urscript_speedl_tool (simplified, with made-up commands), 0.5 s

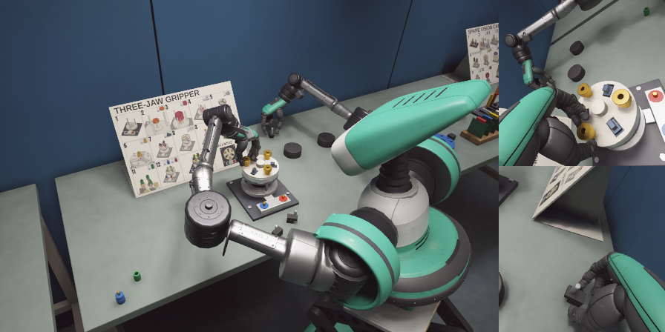R 107 815 1261, 4 98 -20, -98 0 -18, 17, tips 15 24 125, 15 69 125, 6 44 74, -10 40 66, -22 39 59. L 8 704 928, 0 100 0, -67 0 -75, 31, tips 17 -23 124, 24 -68 125, 5 -69 125, -10 -43 58, -22 -41 53. Base. Camera 840, 1 62 78, 100 -2 0

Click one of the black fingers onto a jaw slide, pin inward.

right: speedl(in_tool([0.000, 0.000, 0.000, 0.00, 0.00, 0.00]), a=5)
right: rq_move(234)
right: set_thumb([0.000, 0.015, 0.002])
right: set_index([0.000, -0.009, 0.000])
right: set_middle([0.000, 0.000, 0.000])
right: set_ring([0.000, 0.000, 0.000])
right: set_little([0.000, 0.000, 0.000])
left: speedl(in_tool([0.000, 0.000, 0.000, 0.00, 0.00, 0.00]), a=5)
left: rq_move(169)
left: set_thumb([-0.001, -0.002, 0.000])
left: set_index([0.000, 0.000, 0.000])
left: set_middle([0.002, -0.001, 0.000])
left: set_ring([0.000, 0.006, 0.010])
left: set_little([0.001, 0.004, 0.010])
set_base([0.000, 0.000, 0.000])
